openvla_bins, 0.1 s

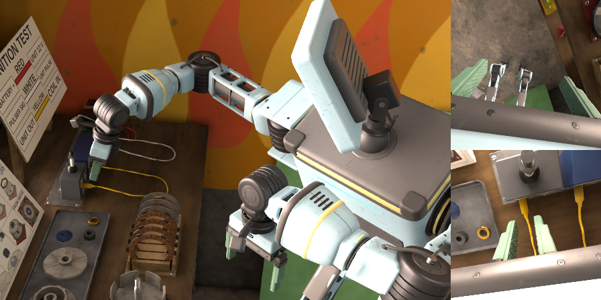R -358 61 1623, -32 77 55, 3 -57 82, 26. L 56 241 1196, -7 82 56, -72 -43 55, 110. Base. Camera 1902, 7 -82 -56

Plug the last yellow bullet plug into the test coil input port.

141 120 122 128 128 128 146 128 128 128 128 128 128 255 128 128 128
